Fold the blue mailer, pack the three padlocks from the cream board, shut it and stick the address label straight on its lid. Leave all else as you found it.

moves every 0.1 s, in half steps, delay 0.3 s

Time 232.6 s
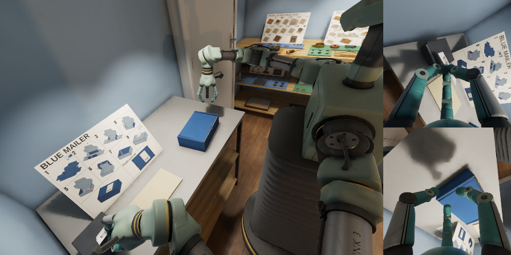C540 R506627468492600494496494400040t500472647i524514647m476514646e577584490 L433615301421559515445420524000t500508646i506496645m495496646e529586243

L566482636494496490500e404510594
L566482638494496490500e403506606
L564482638494496490500
L564480638494496490500
L565484636492496490500
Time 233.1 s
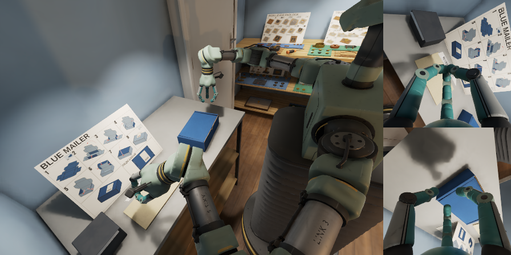C540 R506627468492600494496494400040t500472647i524514647m476514646e577584490 L444613326424565511439425525000t500508646i506496645m495496646e516589253

L565484634494496490500
L564486631494496492500
L563490627
L561496620
L558500615498496499500
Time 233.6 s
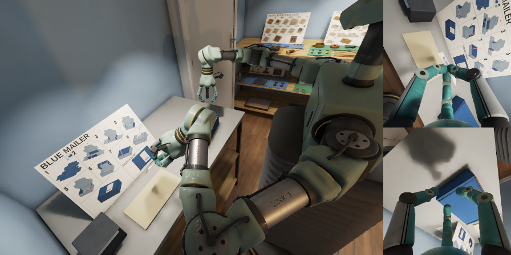C540 R506627468492600494496494400040t500472647i524514647m476514646e577583490 L457611356430571506433431526000t500508646i506496645m495496646e496584284

L555504610
L555506608499496502500
L555508608
L555506608501498502500
L555506608501498502500
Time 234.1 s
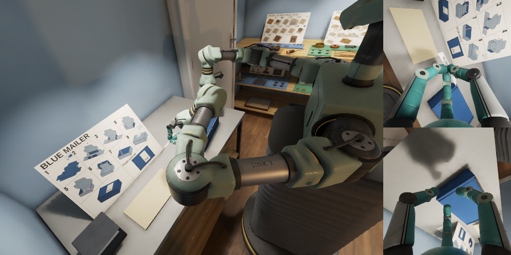C540 R506627468492600494496494400040t500472647i524514647m476514646e578583490 L467611377430571504432432526000t500508646i506496645m495496646e490576305

L555508608e519486629
L553508608501496502500e525494629
L554508606
L554506606
L554506606501498502500
